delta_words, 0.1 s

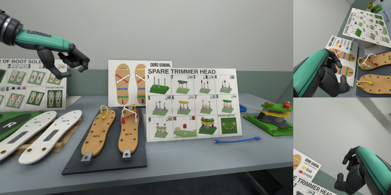R 200 -123 265, -7 66 75, -6 -75 66, 15, tips 18 26 107, 18 68 108, 6 43 75, -10 40 66, -21 39 60. L -223 78 320, 16 92 35, -80 33 -51, 12, tips 17 -27 105, 18 -63 106, 6 -43 73, -10 -40 65, -21 -39 58. Base. Head -5 8. Camera 329, 1 43 90, 100 -3 0

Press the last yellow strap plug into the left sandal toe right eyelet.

R right 0 close 1t500500500i500500500m500500500r500500500l499500500 L right 7 down 31 away 16 tipnear 4 cw 9 tipleft 3 open 4t500501502i500495502m500500502r500500500l500501501 B500500500 E499500
